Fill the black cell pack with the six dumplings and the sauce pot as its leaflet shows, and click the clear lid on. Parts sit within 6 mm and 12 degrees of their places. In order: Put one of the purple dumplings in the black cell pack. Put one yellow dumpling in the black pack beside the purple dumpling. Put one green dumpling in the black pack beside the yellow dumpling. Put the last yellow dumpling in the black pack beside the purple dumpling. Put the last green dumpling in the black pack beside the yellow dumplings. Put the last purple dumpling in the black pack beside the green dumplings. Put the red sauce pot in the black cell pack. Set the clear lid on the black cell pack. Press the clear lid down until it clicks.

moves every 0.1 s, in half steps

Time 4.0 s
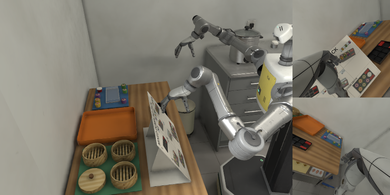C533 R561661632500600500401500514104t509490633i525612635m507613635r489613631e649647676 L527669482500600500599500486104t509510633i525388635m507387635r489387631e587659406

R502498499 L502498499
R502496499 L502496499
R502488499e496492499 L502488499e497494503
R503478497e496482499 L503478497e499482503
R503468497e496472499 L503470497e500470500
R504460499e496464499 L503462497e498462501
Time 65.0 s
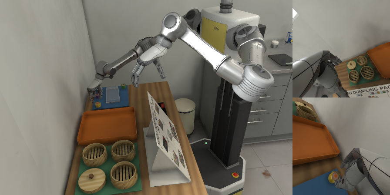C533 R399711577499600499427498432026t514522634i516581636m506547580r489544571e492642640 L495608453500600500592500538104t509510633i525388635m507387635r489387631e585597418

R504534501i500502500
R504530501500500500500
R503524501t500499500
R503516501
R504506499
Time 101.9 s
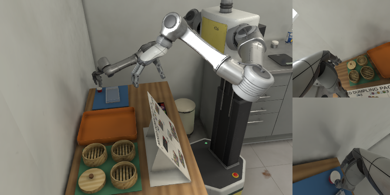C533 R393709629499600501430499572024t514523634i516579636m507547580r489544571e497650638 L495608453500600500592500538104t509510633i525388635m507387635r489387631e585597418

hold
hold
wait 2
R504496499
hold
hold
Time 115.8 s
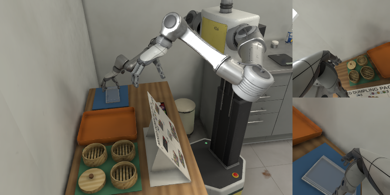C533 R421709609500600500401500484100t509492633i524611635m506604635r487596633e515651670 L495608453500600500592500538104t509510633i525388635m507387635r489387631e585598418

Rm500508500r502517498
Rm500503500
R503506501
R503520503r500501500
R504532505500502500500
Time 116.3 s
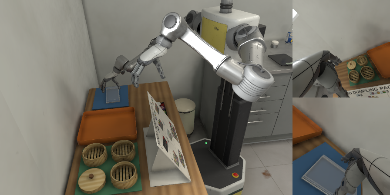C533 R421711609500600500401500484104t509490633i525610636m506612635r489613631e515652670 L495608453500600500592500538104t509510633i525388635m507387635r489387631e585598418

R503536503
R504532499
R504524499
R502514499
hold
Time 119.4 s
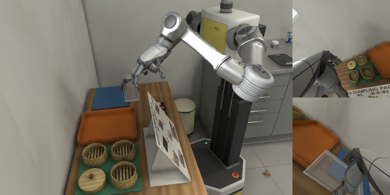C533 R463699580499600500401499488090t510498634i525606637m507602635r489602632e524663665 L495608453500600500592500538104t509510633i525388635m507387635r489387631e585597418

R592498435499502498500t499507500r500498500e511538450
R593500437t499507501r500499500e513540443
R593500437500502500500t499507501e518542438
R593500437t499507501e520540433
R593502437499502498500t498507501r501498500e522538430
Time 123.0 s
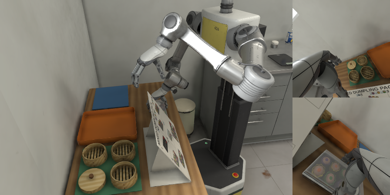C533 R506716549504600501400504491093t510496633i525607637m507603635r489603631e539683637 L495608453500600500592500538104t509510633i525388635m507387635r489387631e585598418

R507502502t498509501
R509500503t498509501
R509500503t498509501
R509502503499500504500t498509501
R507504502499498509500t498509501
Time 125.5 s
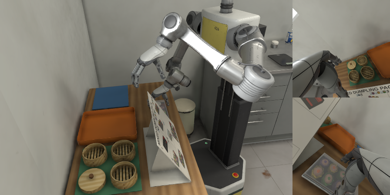C533 R508711550500600501400500490098t509494634i524606637m507610635r489610631e540683637 L495608452500600500592500538104t509510633i525388635m507387635r489387631e585598418

Rt502510500i500494499m500490500r500490500
R503502503t502510500m500490500r500490500
R503502503t502510500i501495499m500490500r500490500
Rt501504500i501493500m500495500r500494500
R501502502t501504500i500496500m500495500r500495500
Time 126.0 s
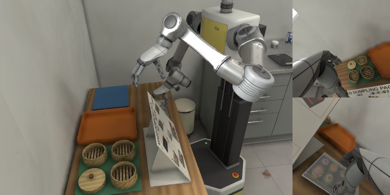C533 R508712550500600501400500490071t512509634i525597636m507595635r489595631e541683637 L495608453500600500592500538104t509510633i525388635m507387635r489387631e585598418

R501502502t500502500i500496500
R501502502t500499500i500501500m499500500
Rt500507500i500496500m500498500
R501502504t500501500i500499500m500499500
Ri500501500m500499500
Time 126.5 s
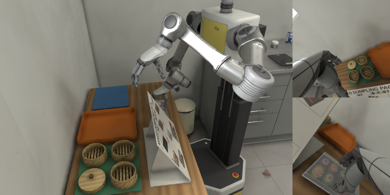C533 R508712550500600501400500490062t512513634i525592636m506591635r489592631e541683637 L495608452500600500592500538104t509510633i525388635m507387635r489387631e585598418

R501502502i500499500
R503502501
R503504501t500499500
R501508502
R501510502
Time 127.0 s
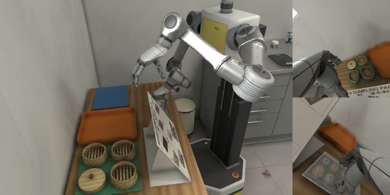C533 R508713549499600500400500490064t512511634i525591636m506591635r489592631e541684637 L495608453500600500592500538104t509510633i525388635m507387635r489387631e585598418

R501514504499500498500e495498504
R501516504
R501520504m501500501
R501500502500500500500
hold
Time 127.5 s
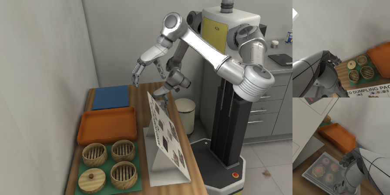C533 R508713550500600500400500491064t512510634i525591636m507591635r489592631e541683638 L495608453500600500592500538104t509510633i525388635m507387635r489387631e585598418

hold
Rm500501500
hold
hold
hold
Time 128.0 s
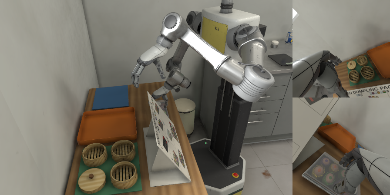C533 R508713549499600500400499491064t512511634i525591636m507591635r489592631e541683638 L495608453500600500592500538104t509510633i525388635m507387635r489387631e585598418

R501496504
R501492504
R501492502
hold
hold
hold
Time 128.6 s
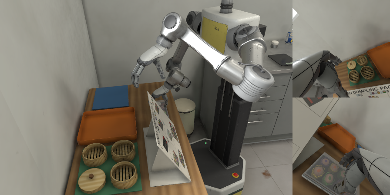C533 R508712549500600500400500491064t512511634i525591636m507591635r489592631e541683638 L495608453500600500592500538104t509510633i525388635m507387635r489387631e585598418

R503478501t499496500i500504500m500504500r500503500
R499456504t499493500i500507500m500507500r500507500
R487432511t498490500i500510500m500510500r500510500e472490486
R471418520t498490500i500510500m500510500r500511500e459484490
R448422535t498489500i500510500m500510500r500510500e454478506
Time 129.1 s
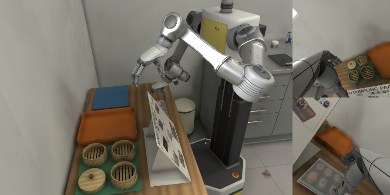C533 R505700551500600500400500491086t510500634i525602636m507602635r489603631e536682636 L495608452500600500592500538104t509510633i525388635m507387635r489387631e585598418

R427438549t498490499m500510500r500510500e454472525
R415454557i500506499r500507500e454466540
R411464558e458462547
R413470557e465462547
R418474553e470464545
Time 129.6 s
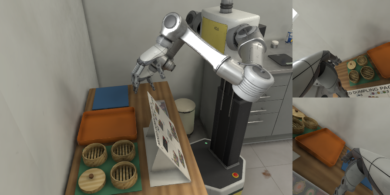C533 R483688565500600500400500490104t509490633i525612635m507612636r489613631e525673647 L495608453500600500592500538104t509510633i525388635m507387635r489387631e585598418

R438480543
R457486531
R480492515
R494496506
hold
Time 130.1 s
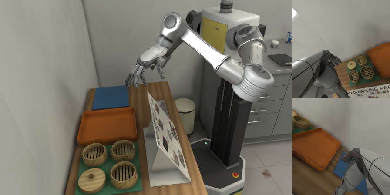C533 R473685572500600500400500490104t509490633i525612635m507612635r489613631e522669652 L495608453500600500592500538104t509510633i525388635m507387635r489387631e585598418

hold
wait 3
R504500499
hold
R503498501
hold
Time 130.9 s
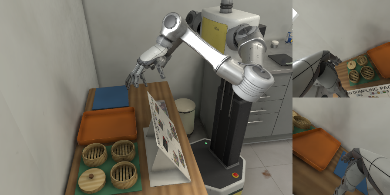C533 R473685571500600500400500491104t509490633i525612635m507612635r489613631e523669652 L495608453500600500592500538104t509510633i525388635m507387635r489387631e585598418

hold
hold
hold
hold
hold
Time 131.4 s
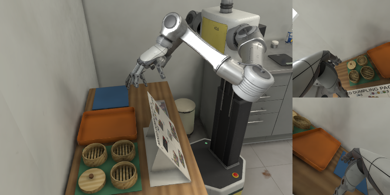C533 R473685571500600500400500491104t509490633i525612635m507612635r489613631e523669652 L495608453500600500592500538104t509510633i525388635m507387635r489387631e585598418

done
